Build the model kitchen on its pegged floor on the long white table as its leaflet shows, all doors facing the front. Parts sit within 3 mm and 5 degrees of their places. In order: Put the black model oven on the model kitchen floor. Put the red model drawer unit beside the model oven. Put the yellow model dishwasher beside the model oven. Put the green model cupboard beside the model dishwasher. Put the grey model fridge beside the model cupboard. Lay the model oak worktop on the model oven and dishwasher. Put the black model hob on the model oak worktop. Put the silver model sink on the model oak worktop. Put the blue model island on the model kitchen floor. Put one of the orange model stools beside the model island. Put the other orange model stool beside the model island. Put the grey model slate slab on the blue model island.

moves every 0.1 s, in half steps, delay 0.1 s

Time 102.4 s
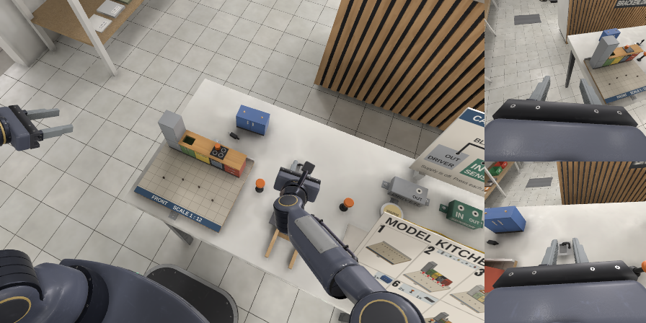C565 R544699339529556577594500465028e550616237 L383666357558557557570500428059e379572283

R499500499
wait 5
R499498499
hold
hold
R499498499500500500512
hold
hold
hold
hold
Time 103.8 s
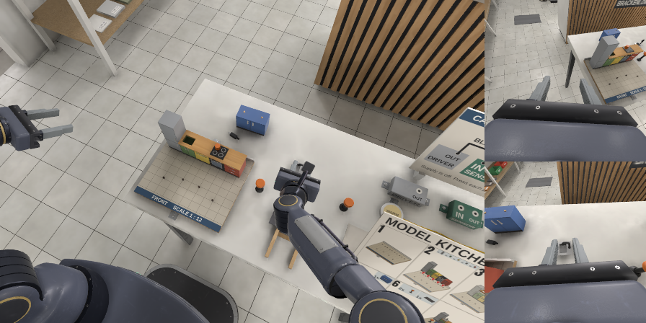C565 R544699339529556577594500465028e550616237 L383666357558557557570500428059e379572283

hold
R499502501
R500510506
R503520511
R506528520501502499500
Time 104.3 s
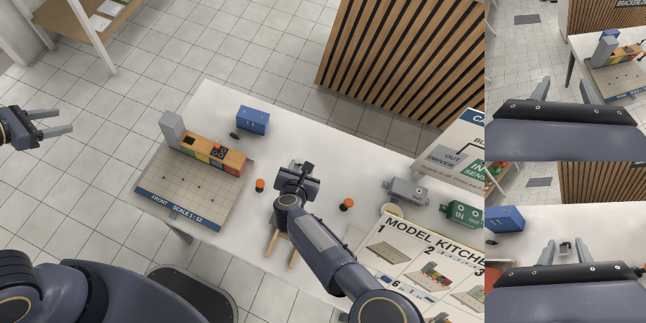C565 R544700339529556577594500465040e551617238 L383666357558557557570500429059e379572283

R507532521
R507528518500502500500
R506518511
R502510507
R500506503
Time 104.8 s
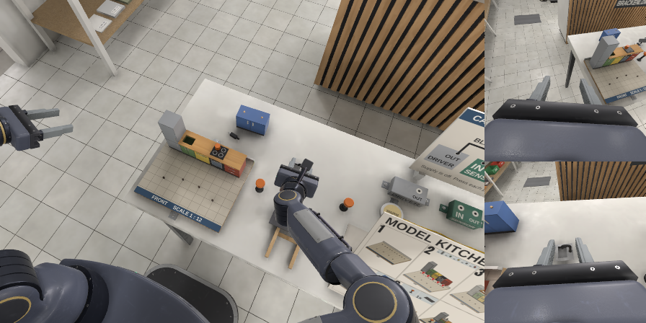C565 R546707344530556577593500463040e552625243 L383666357558557557570500428059e379572283

hold
hold
hold
R500498497500500500470
hold
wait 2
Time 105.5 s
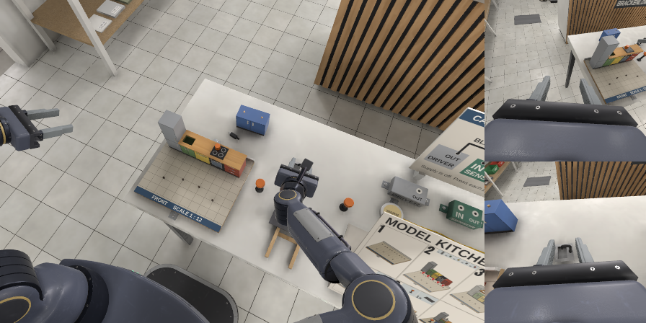C565 R546708345530556577593500463036e552626243 L383666357558557557570500428059e379572283

hold
hold
R499492499
R499480499
R499458499
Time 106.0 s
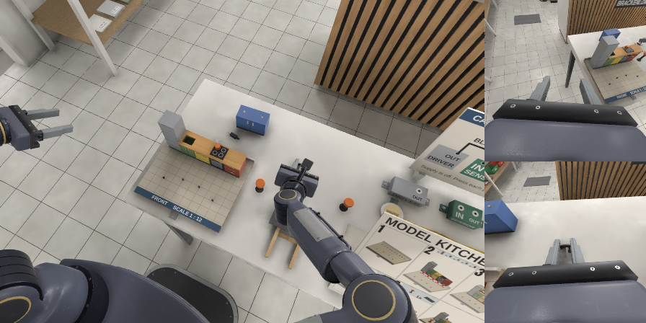C565 R546707345530556577593500463019e552626243 L383666357558557557570500428059e379572283

R499434499
R493410502500496500500
R480398503500490500500
R462400508500482500500
R444410512500472500500
